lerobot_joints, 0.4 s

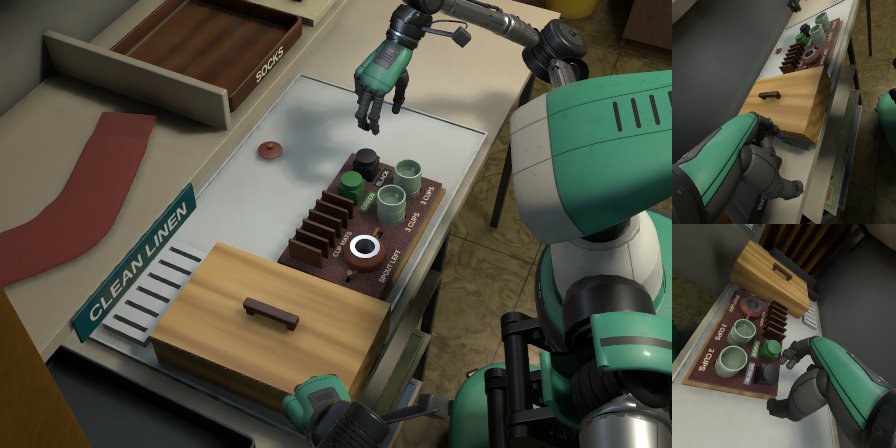R joints -8 83 58 118 116 -86 -24, 431 -325 955, 0 0 -100, 60 80 0, 54, tips 15 12 124, 24 80 125, 6 81 125, -10 40 66, -22 39 59. L joints 134 84 -90 110 123 -82 -34, 467 293 958, -1 0 -100, -43 90 0, 48, tips 15 -4 124, 15 -89 125, 6 -44 74, -10 -40 66, -22 -39 60. Torso joints 102. Base. Camera 425 725 1866, 6 -65 -76, -100 -9 0
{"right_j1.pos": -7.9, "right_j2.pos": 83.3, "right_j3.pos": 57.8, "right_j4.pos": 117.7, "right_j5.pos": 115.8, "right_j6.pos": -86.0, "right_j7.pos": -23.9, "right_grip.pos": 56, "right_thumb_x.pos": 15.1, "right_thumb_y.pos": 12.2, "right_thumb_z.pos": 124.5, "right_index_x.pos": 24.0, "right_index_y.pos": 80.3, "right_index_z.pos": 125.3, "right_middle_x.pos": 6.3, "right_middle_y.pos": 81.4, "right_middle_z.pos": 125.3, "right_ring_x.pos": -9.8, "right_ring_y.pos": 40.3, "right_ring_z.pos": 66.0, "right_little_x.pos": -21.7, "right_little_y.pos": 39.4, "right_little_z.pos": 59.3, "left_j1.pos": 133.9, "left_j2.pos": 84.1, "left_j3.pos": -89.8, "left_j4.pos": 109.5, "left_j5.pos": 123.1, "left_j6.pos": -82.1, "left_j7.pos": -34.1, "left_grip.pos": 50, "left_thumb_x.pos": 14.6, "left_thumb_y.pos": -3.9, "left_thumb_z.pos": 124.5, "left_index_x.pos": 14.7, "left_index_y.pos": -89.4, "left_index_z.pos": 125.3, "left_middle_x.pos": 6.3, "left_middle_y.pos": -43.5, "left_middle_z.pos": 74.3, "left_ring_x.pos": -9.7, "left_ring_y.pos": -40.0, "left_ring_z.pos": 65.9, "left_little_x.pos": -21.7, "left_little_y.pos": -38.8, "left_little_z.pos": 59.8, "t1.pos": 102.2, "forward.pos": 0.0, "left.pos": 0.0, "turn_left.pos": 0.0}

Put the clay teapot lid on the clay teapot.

{"right_j1.pos": -13.0, "right_j2.pos": 96.3, "right_j3.pos": 49.6, "right_j4.pos": 104.3, "right_j5.pos": 116.9, "right_j6.pos": -71.7, "right_j7.pos": -28.3, "right_grip.pos": 34, "right_thumb_x.pos": 15.1, "right_thumb_y.pos": 22.9, "right_thumb_z.pos": 124.5, "right_index_x.pos": 24.0, "right_index_y.pos": 69.4, "right_index_z.pos": 125.3, "right_middle_x.pos": 6.3, "right_middle_y.pos": 69.2, "right_middle_z.pos": 125.3, "right_ring_x.pos": -9.8, "right_ring_y.pos": 40.4, "right_ring_z.pos": 66.2, "right_little_x.pos": -21.3, "right_little_y.pos": 39.6, "right_little_z.pos": 58.9, "left_j1.pos": 133.9, "left_j2.pos": 84.1, "left_j3.pos": -89.8, "left_j4.pos": 109.5, "left_j5.pos": 123.1, "left_j6.pos": -82.1, "left_j7.pos": -34.1, "left_grip.pos": 49, "left_thumb_x.pos": 14.7, "left_thumb_y.pos": -4.1, "left_thumb_z.pos": 124.5, "left_index_x.pos": 14.7, "left_index_y.pos": -89.6, "left_index_z.pos": 125.3, "left_middle_x.pos": 6.3, "left_middle_y.pos": -43.6, "left_middle_z.pos": 74.5, "left_ring_x.pos": -9.7, "left_ring_y.pos": -40.0, "left_ring_z.pos": 66.0, "left_little_x.pos": -21.5, "left_little_y.pos": -39.3, "left_little_z.pos": 59.7, "t1.pos": 102.1, "forward.pos": 0.0, "left.pos": 0.0, "turn_left.pos": 0.0}
